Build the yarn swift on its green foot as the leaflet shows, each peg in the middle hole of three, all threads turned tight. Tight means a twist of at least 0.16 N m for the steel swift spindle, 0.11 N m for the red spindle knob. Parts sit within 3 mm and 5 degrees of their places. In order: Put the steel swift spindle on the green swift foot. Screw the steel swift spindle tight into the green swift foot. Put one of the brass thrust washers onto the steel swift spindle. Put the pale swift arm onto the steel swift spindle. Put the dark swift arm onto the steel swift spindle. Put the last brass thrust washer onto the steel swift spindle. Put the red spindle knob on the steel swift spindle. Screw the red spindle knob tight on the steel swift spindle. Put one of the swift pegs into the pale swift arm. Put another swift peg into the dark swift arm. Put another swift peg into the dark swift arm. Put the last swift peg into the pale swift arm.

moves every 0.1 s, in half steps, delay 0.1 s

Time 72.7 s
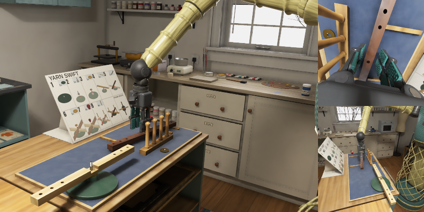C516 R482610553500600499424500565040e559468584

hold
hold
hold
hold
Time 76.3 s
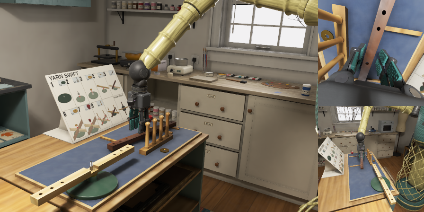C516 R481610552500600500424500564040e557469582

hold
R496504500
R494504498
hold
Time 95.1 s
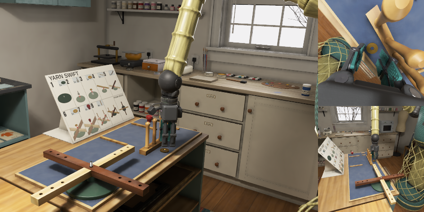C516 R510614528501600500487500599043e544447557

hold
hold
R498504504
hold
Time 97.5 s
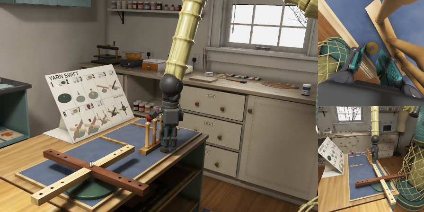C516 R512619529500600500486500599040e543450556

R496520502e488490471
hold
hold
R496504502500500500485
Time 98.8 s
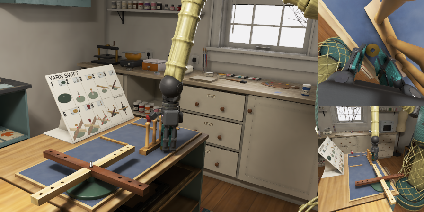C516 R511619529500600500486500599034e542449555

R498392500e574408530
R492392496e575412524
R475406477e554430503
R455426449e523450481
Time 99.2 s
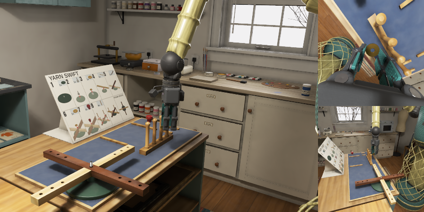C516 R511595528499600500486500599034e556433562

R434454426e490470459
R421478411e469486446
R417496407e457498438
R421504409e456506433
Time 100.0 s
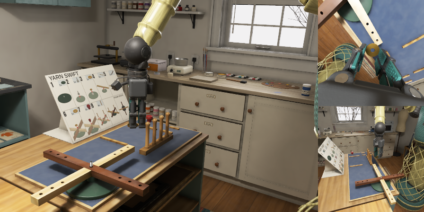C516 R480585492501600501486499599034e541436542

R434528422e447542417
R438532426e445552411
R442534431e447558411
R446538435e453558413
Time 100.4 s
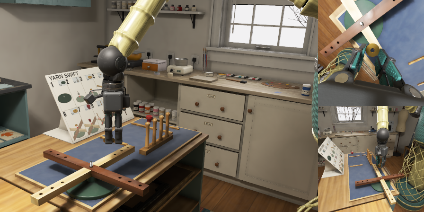C516 R466590475501600501486500599034e531446529

R455538447e462552426
R470534466
R489520487
R500506504
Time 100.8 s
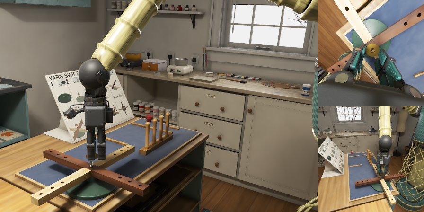C516 R455597461501600500486500599034e524457519

hold
hold
R498504500
hold
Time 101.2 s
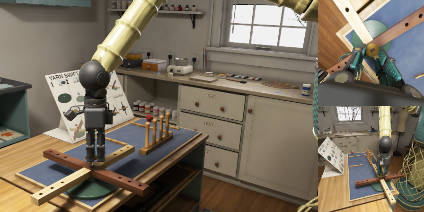C516 R455599461500600500486500599034e524458519

hold
hold
hold
hold
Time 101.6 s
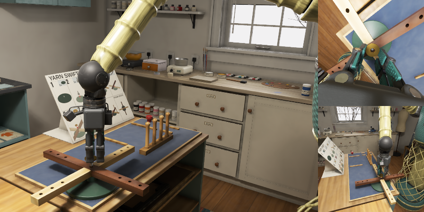C516 R454599460500600500486500599034e524458519

hold
R502502502
hold
hold
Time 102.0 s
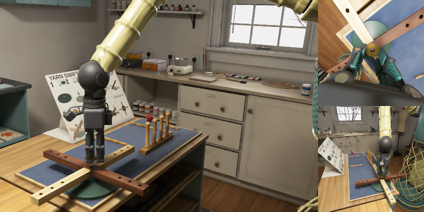C516 R454599460500600500486500599034e524458519

hold
hold
R500504502
R500506502
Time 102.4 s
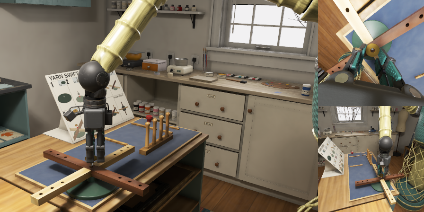C516 R455599460500600500486500599034e524457519

R502508502
R502510502
R500512502
R500512502
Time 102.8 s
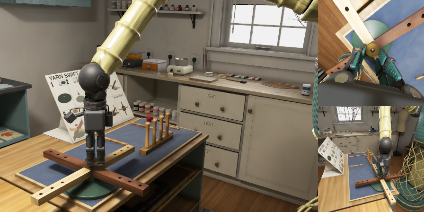C516 R455600460500600500486500599034e523458518

R500512504
R500512504
R500512502
R502512502
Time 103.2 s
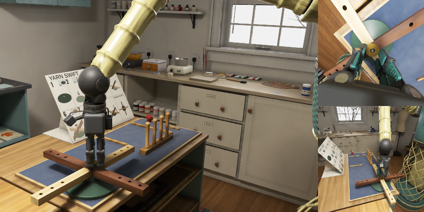C516 R455603460500600500486500599034e523460518

R502512502
R500512502
R500510502
R500508504
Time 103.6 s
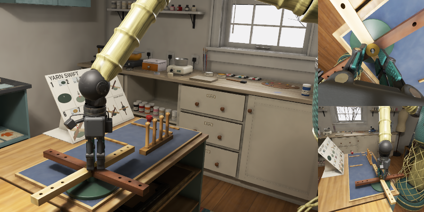C516 R455605460500600500486500599034e522461517

hold
hold
R502504502500500500512
hold
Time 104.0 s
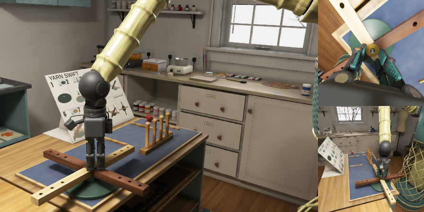C516 R455605460500600500486500599034e522462517

hold
hold
hold
hold
R500484504
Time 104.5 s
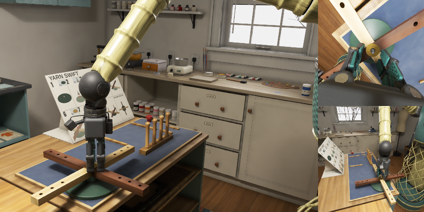C516 R455606460500600500486500599047e522462517

R501466512500500500497
R510456545500496500500e511472515
R519456581500494500500e522468543
R524466610498492500500
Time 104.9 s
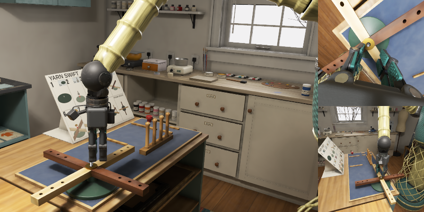C516 R456598466500600500484500599044e524457522

R527480624498490498500
R529488628500490498500e530484564
R529494628502490500500e532490566
R529500628500490500500
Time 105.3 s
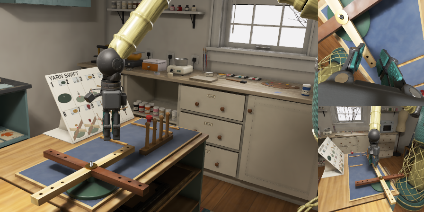C516 R463593493500600500477500597044e534451541

R529502630500490498500
R529506630500490498500e535498556
R527506628500490500500e537504556
R529510628500490500500e539504554
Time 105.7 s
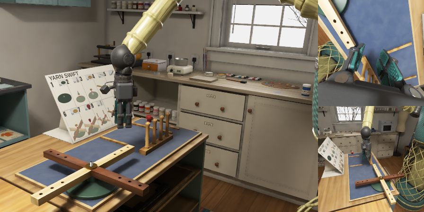C516 R469593521500600499469501595044e545451561

R529510628500490500500e539506550
R527512628502488500500e539508548
R529514628502490498500e540510544
R529516626500490498500e540512542
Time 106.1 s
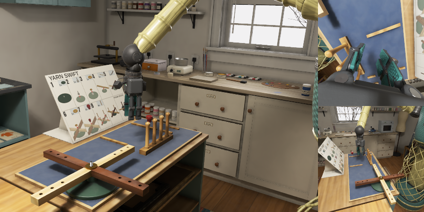C516 R476595549500600500461500592044e558455578

R525518626500490500500e540514540
R523520623500490500500e540516538
R521524621502490500500e540518536
R519528619502490500500e542520536
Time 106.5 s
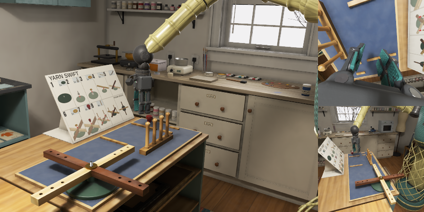C516 R484598578500600499454501589044e570461591

R516532615502490498500e544522537
R510534605502490498500e546524537
R511536595502492498500e546522533
R512534569502494500500e539518526
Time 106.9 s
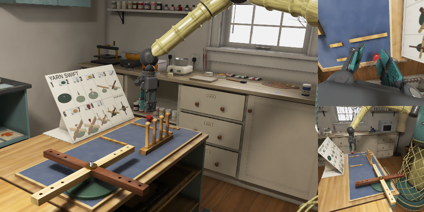C516 R489604604501600499448501585044e578471599

R509528547
R505522526502498500500
hold
hold
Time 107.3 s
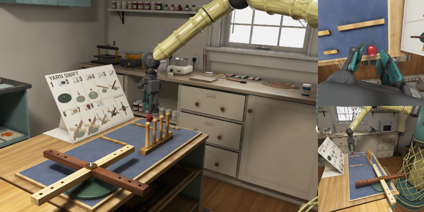C516 R491609612501600499445501584044e580477601

R496502498
hold
hold
hold
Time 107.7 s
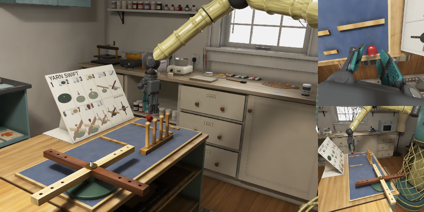C516 R491609612500600500446500584044e580477601

R498504504
hold
hold
hold
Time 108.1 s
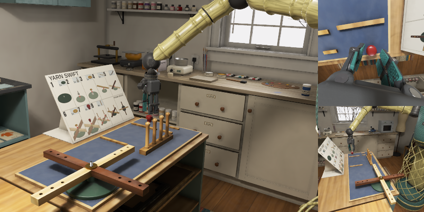C516 R491609612500600500446500584044e580477601

hold
R496506502
hold
R494504502
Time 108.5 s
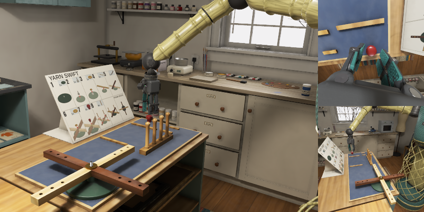C516 R491609612500600500446501584044e580477601

hold
hold
hold
R498514500
R496524500
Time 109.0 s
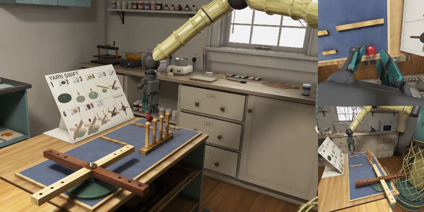C516 R491610612501600500446501584044e579477601

R496536502
R496540502
R498534502
R498522502
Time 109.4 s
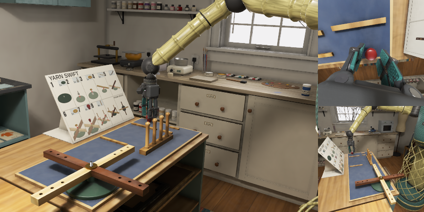C516 R491615612501600500445501584044e577481600

R498512502
hold
hold
R498504502500500500480
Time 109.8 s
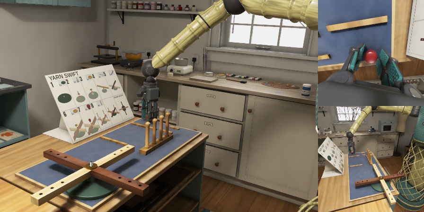C516 R490618612500600500446501584044e576483600

hold
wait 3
R496504502500500500492
hold
hold
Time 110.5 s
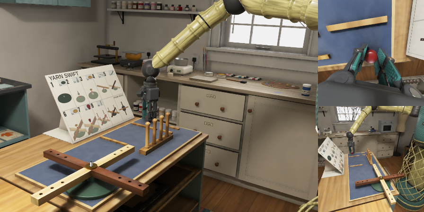C516 R490618612500600500446500584031e576483600

R496486496500498500500
R493466486500490500500e527458512
R485452451500472500500e524450507
R477450417500454500500e510442497
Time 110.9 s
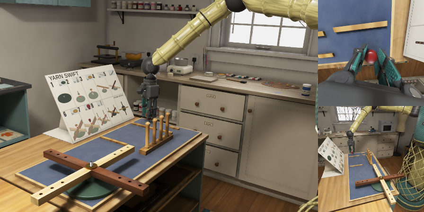C516 R490613609500600500441500580031e577480600

R470454394500440498500e499444488
R466462384500434498500e493454486
R465470380500432498500e487460481
R467474380498430500500
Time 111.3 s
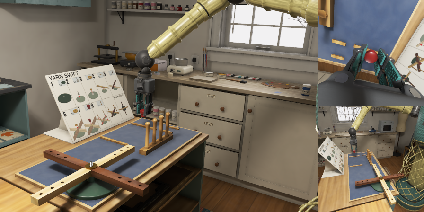C516 R483603585500600501411500545031e574472597

R467478378498430500500
R467480378500432500500e472472470
R465482376500430500500e472478470
R465486376498430500500e466478464
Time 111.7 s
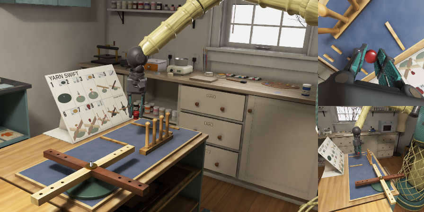C516 R477597558500600501400500493031e565468589

R467488376498430500500e462480460
R467488378500430500500e462488460
R465490378500430500500e460490456
R465492376498430500500e457492450
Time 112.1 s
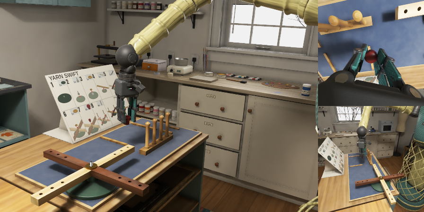C516 R470594533500600501415500447031e554468579

R465494376498430500500e457492446
R467496376500430500500e457498444
R467498376500430500500e457498440
R465498376500430500500e456502433
